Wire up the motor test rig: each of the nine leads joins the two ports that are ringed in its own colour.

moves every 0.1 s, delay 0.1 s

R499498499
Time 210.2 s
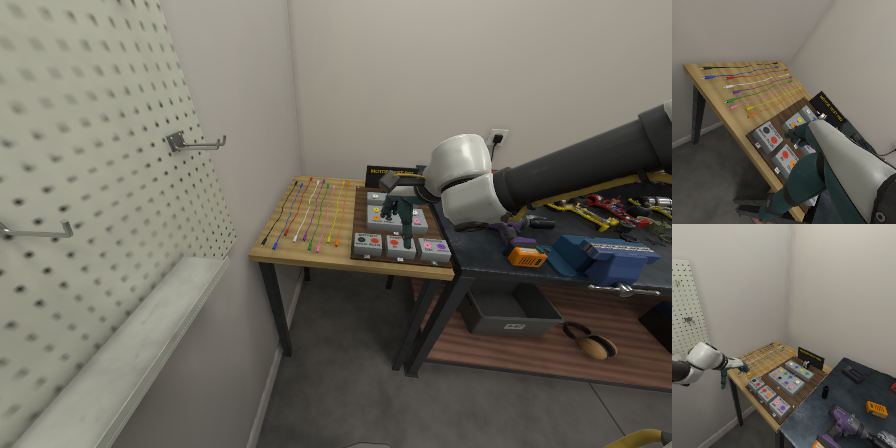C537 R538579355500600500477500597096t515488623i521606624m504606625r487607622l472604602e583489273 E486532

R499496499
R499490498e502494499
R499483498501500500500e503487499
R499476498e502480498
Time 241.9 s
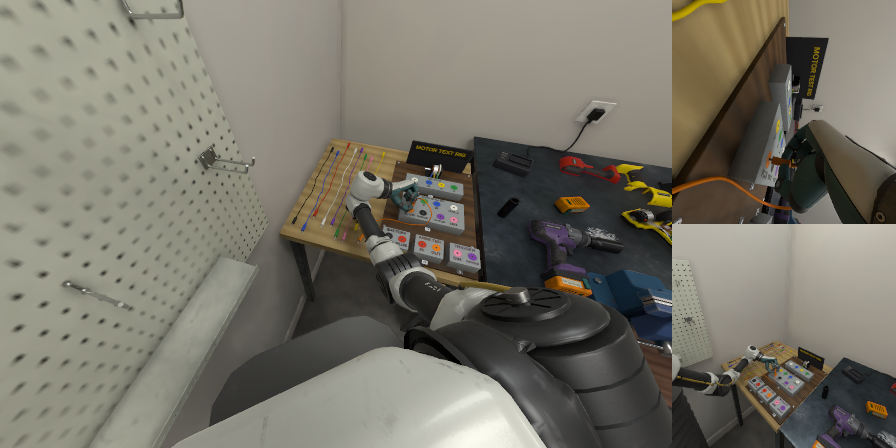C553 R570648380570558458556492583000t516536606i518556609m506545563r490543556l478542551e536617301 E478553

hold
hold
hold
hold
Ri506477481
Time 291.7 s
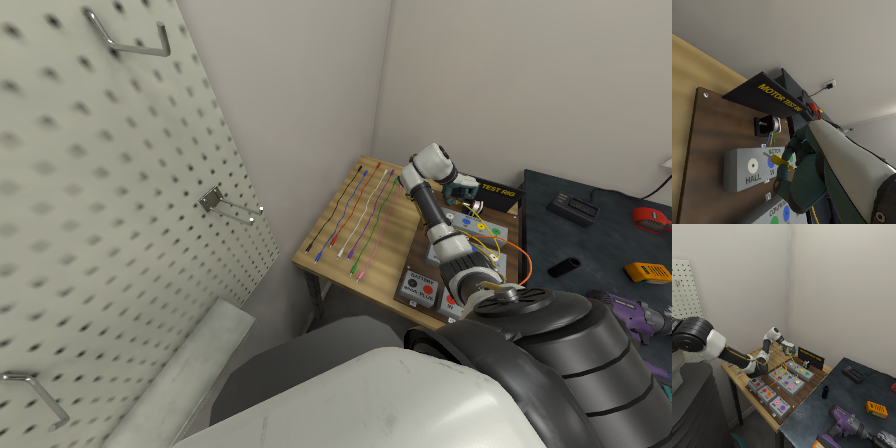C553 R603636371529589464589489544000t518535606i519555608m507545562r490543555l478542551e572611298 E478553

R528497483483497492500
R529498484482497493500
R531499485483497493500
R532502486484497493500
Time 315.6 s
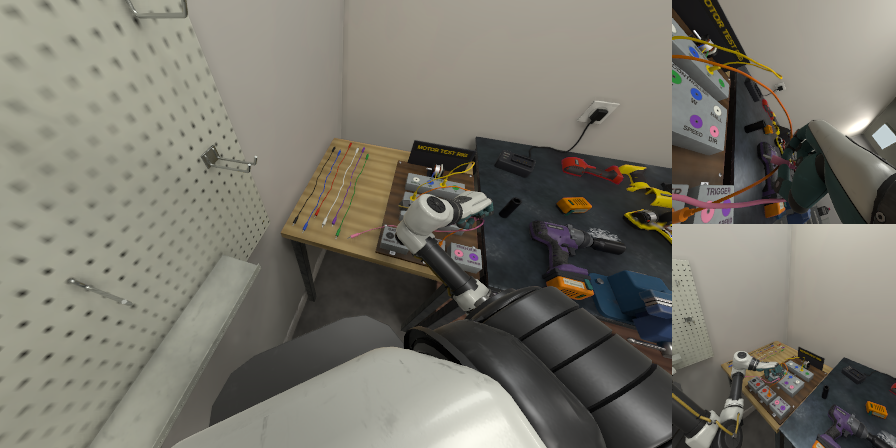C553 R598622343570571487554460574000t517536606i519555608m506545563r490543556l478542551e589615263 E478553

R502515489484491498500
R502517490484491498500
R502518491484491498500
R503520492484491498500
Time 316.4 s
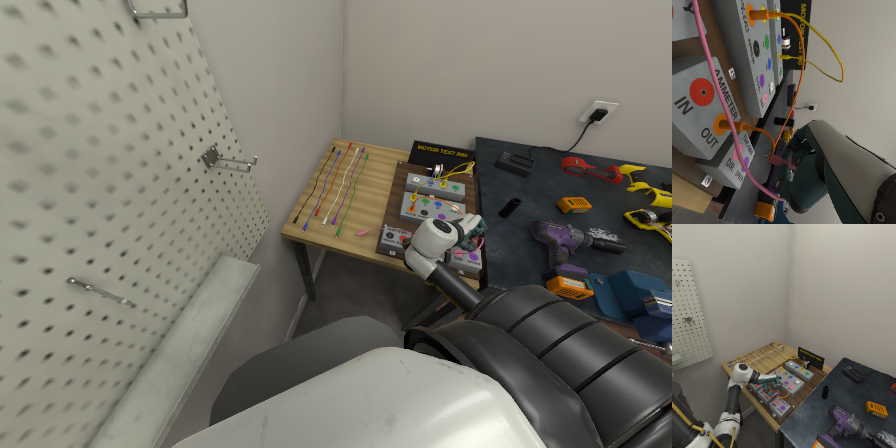C553 R601637335577560478533492594000t517536606i519555608m506545563r490543556l478542551e594612254 E478553

R498513500
R499505500
R499501500
hold
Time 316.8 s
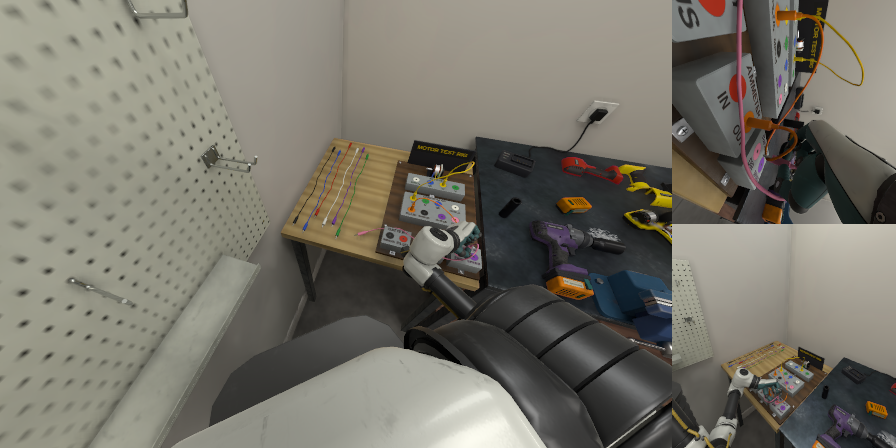C553 R601644335578559477531495595000t517536606i519555608m506545563r490543556l478542551e591615251 E478553

hold
R498499501
hold
hold
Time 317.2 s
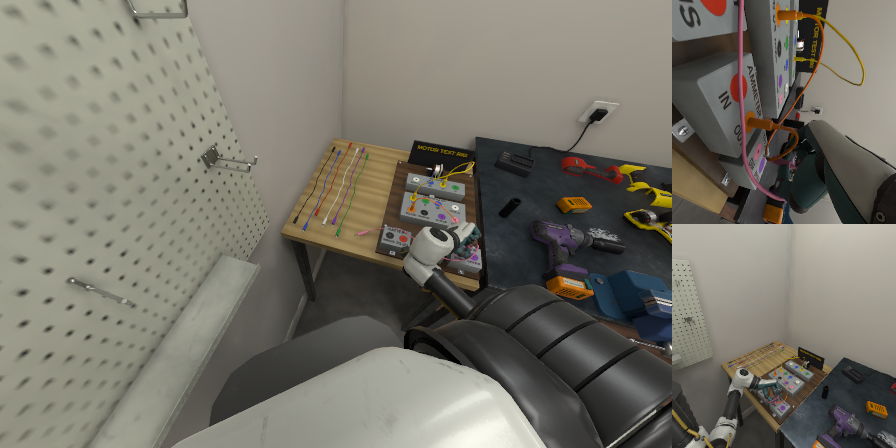C553 R601644335577559477532495595000t517536606i519555608m506545563r490543556l478542551e590615251 E478553

hold
hold
hold
R499499501
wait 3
R498490501t503518489i504483488
R499482502
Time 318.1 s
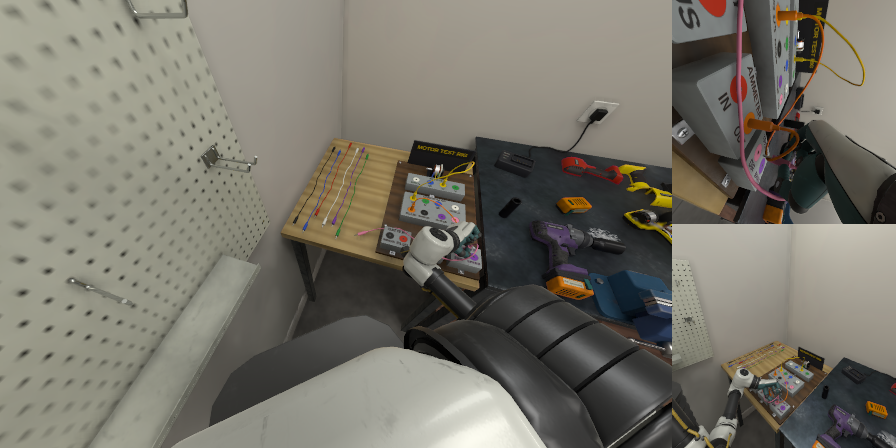C553 R601644335577559477532495595000t517536606i519555608m506545563r490543556l478542551e590615251 E478553

R499478502
R499478502
R498478500
R498478499
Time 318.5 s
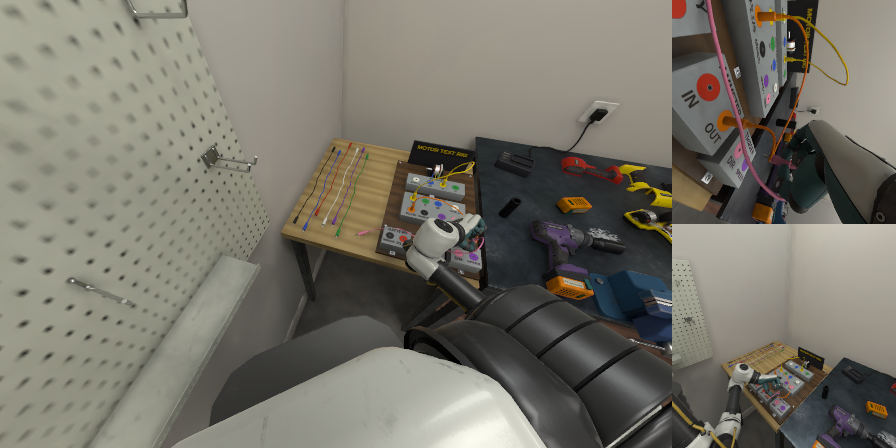C553 R601634336577559478531495595000t517536606i519555608m506545563r490543556l478542551e597610255 E478553

R498478499
R498481499499500499500
R498488499
R498493500
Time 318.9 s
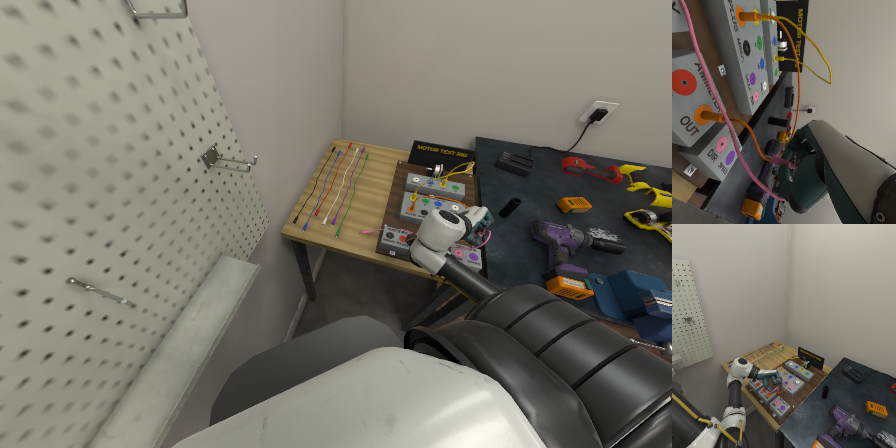C553 R601627335578559477531495595000t517536606i519555608m506545563r490543556l478542551e601605258 E478553

R498496500500500500500
hold
hold
hold
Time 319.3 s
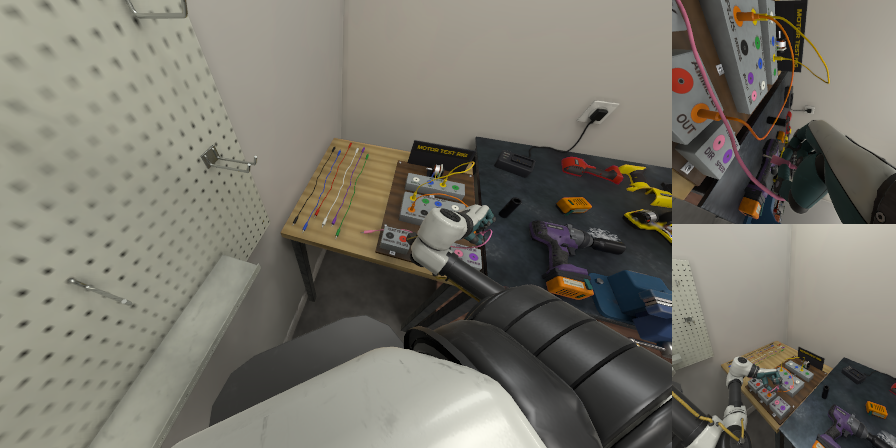C553 R601626335578559477531495595000t517536606i519555608m506545563r490543556l478542551e603603259 E478553

hold
hold
hold
R498499501
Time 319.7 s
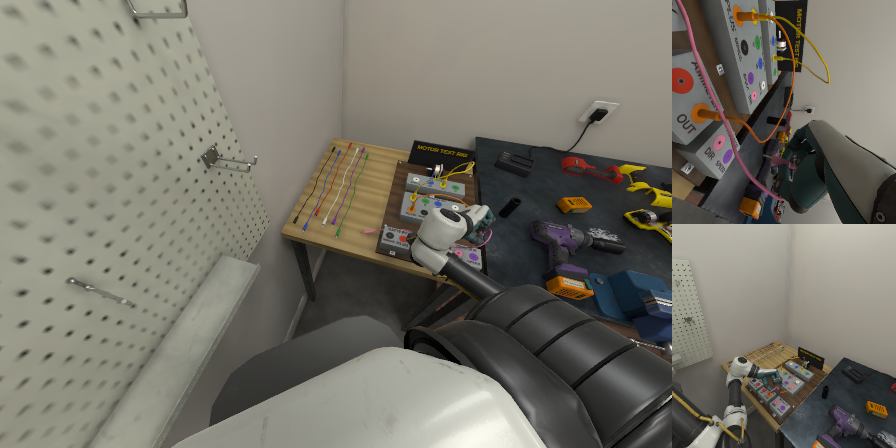C553 R601626335578559477531495595000t517536606i519555608m506545563r490543556l478542551e602603259 E478553

hold
hold
hold
hold
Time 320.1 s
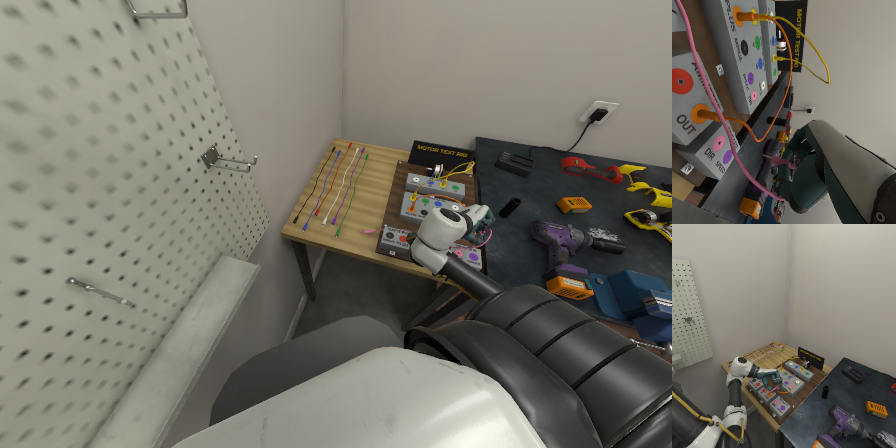C553 R601626335578559477531495595000t517536606i519555608m506545563r490543556l478542551e602603259 E478553

R497509496
R496518493
R496522495
R498520499
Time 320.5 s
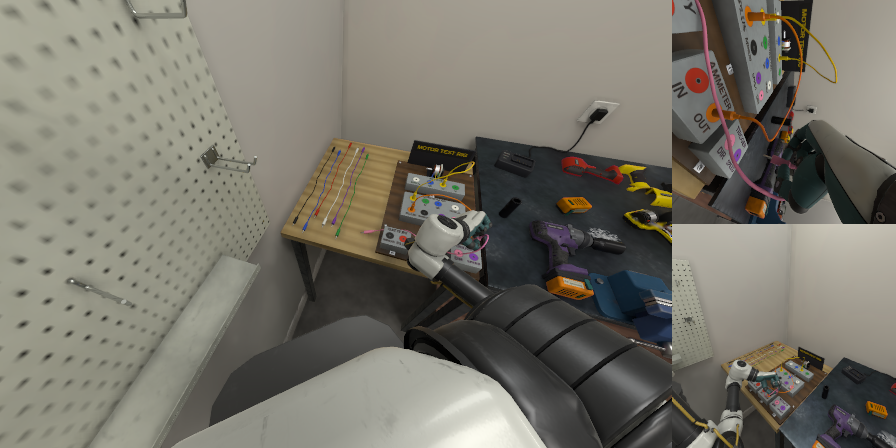C553 R600632333578559477531495595000t517536606i519555608m506545563r490543556l478542551e599607256 E478553

R499520502
R499519502
R499515503
R499510503
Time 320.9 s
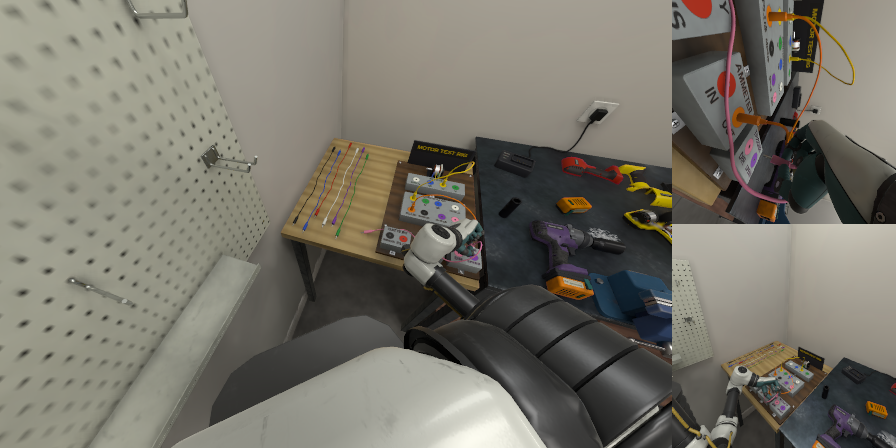C553 R600640334578559477531495595000t517536606i519555608m506545563r490543556l478542551e592613252 E478553

R500507504
R500506504
R500504503
hold
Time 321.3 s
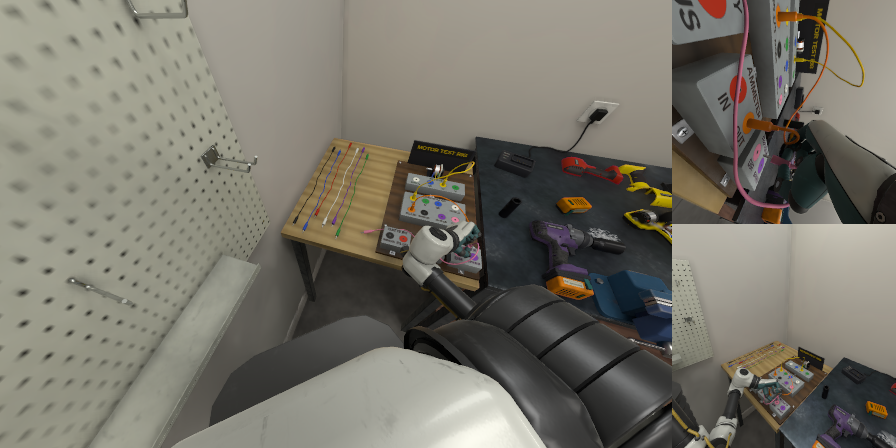C553 R601644335578559477531495595000t517536606i519555608m506545563r490543556l478542551e590615252 E478553

hold
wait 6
R500500500501500500500
R502502500
R501504500501500499500
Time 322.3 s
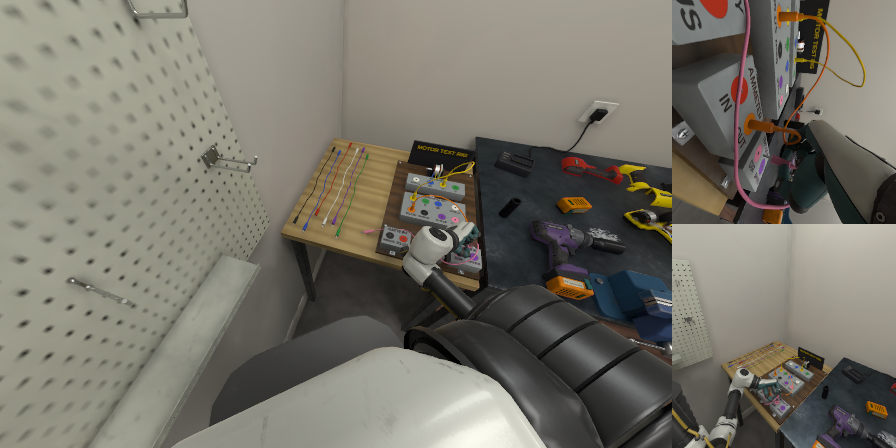C553 R601644335578559478531495595000t517536606i519555608m506545563r490543556l478542551e590615251 E478553

R499504500
R498504500
R498503501
R498502501
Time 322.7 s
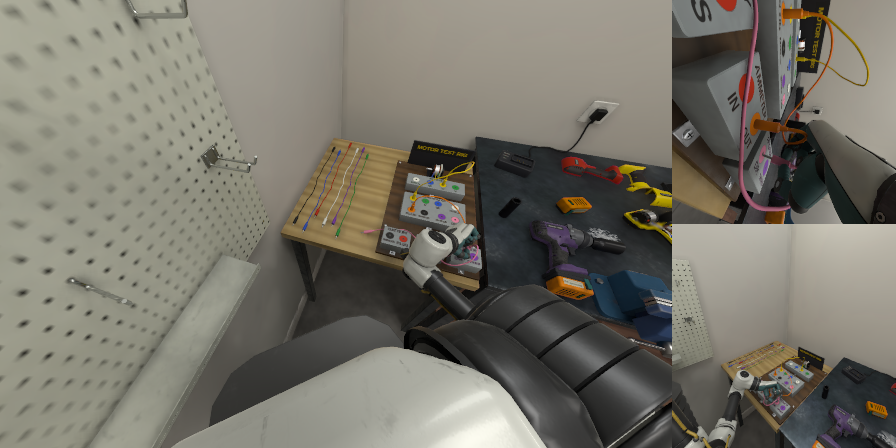C553 R602646335578558478531494595000t517536606i519555608m506545563r490543556l478542551e589616251 E478553

R497500501
R495499501
R494499501
R494499502
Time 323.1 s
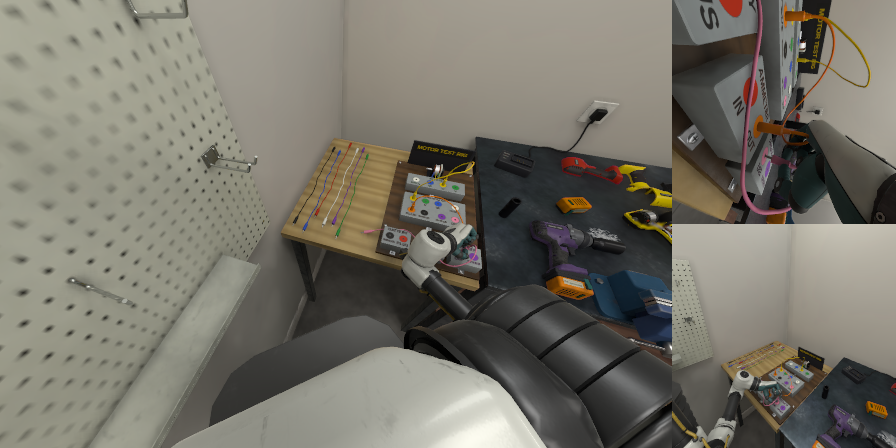C553 R601647336578558478531494595000t517536606i519556608m506545563r490543556l478542551e587617251 E478553

R494499502
R495500501
hold
hold
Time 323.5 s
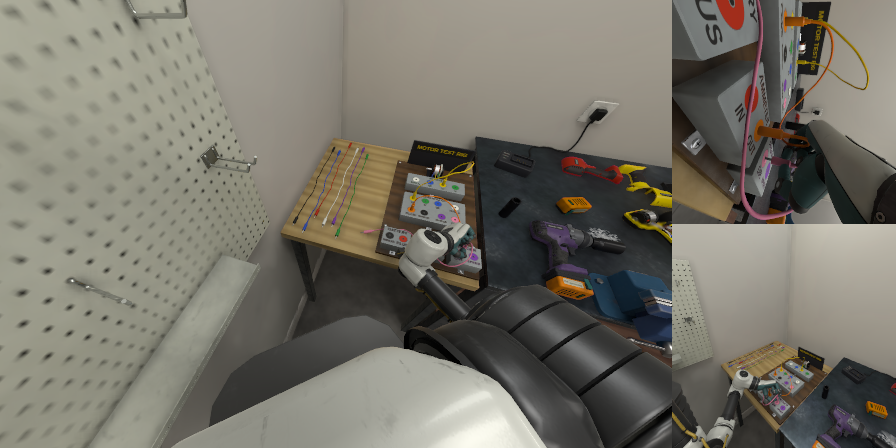C553 R600647336578558478531493595000t516536606i518556609m506545563r490543556l478542551e585618251 E478553

hold
hold
hold
hold
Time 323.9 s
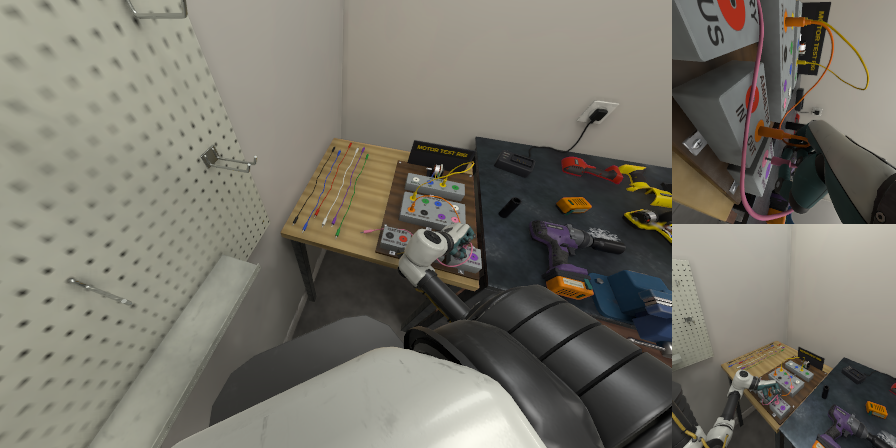C553 R599647336578558478531493595000t516536606i518556609m506545563r490543556l478542551e585618251 E478553

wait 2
R497499500500501501500t505523485i505478483
R497500500t505524484i506477482
R497501500500503500500i506476481
R497503500501504500500t505524483
